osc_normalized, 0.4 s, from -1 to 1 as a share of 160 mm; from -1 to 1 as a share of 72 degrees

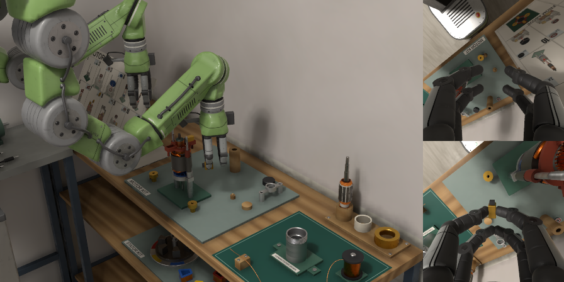R 473 -165 147, 1 0 -100, 49 87 0, 6, tips 19 -12 146, 18 9 146, -18 6 146, -18 -3 146. L 427 114 242, 0 0 -100, 58 81 0, 33, tips 18 25 146, 18 -24 146, -18 -25 147, -18 24 147. Base. Camera -329 -1300 927, 51 73 -46, 81 -59 -5

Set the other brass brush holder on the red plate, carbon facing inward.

[-0.041, 0.058, 0.405, -0.001, -0.003, 0.247, 1.00, 0.000, 0.000, 0.000, 0.000, 0.000, 0.000, 0.000, 0.000, 0.000, 0.000, 0.000, 0.000, 0.000, 0.000, 0.000, 0.000, 0.000, 0.000, 0.48, 0.000, 0.000, 0.000, 0.000, 0.000, 0.000, 0.000, 0.000, 0.000, 0.000, 0.000, 0.000, 0.000, 0.000, 0.000]
